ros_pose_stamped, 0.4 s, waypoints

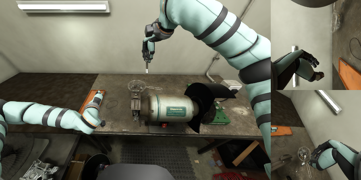R 483 -38 381, 1 0 -100, 91 42 1, 8, tips 13 27 104, 19 51 105, 3 45 105. L 452 248 150, 58 57 -58, -81 37 -45, 25, tips 13 -21 105, 17 -58 105, 4 -58 105. Base. Head 2 40. Camera 103 4 550, 73 2 -68, 3 -100 0
right_pose: {position: {x: 0.4827, y: -0.0380, z: 0.3812}, orientation: {x: 0.540, y: 0.842, z: 0.004, w: 0.002}}
right_gripper: {position: 0.0083}
right_thumb: {thumb_x: 0.0127, thumb_y: 0.0268, thumb_z: 0.1039}
right_index: {index_x: 0.0189, index_y: 0.0510, index_z: 0.1054}
right_middle: {middle_x: 0.0031, middle_y: 0.0446, middle_z: 0.1048}
left_pose: {position: {x: 0.4522, y: 0.2476, z: 0.1505}, orientation: {x: -0.562, y: 0.688, z: 0.043, w: 0.457}}
left_gripper: {position: 0.0245}
left_thumb: {thumb_x: 0.0126, thumb_y: -0.0210, thumb_z: 0.1046}
left_index: {index_x: 0.0173, index_y: -0.0579, index_z: 0.1051}
left_middle: {middle_x: 0.0037, middle_y: -0.0583, middle_z: 0.1054}
base: {forward: 0.0000, left: 0.0000, turn_left: 0.000}
head: {pan: 0.031, tilt: 0.699}

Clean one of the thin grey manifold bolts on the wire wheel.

right_pose: {position: {x: 0.5038, y: -0.1502, z: 0.3829}, orientation: {x: 0.564, y: 0.826, z: 0.001, w: 0.001}}
right_gripper: {position: 0.0000}
right_thumb: {thumb_x: 0.0147, thumb_y: 0.0381, thumb_z: 0.1001}
right_index: {index_x: 0.0176, index_y: 0.0402, index_z: 0.1014}
right_middle: {middle_x: 0.0032, middle_y: 0.0439, middle_z: 0.1047}
left_pose: {position: {x: 0.4434, y: 0.2828, z: 0.1332}, orientation: {x: -0.685, y: 0.655, z: 0.031, w: 0.319}}
left_thumb: {thumb_x: 0.0125, thumb_y: -0.0211, thumb_z: 0.1046}
left_index: {index_x: 0.0173, index_y: -0.0585, index_z: 0.1056}
base: {forward: 0.0000, left: 0.0002, turn_left: 0.000}
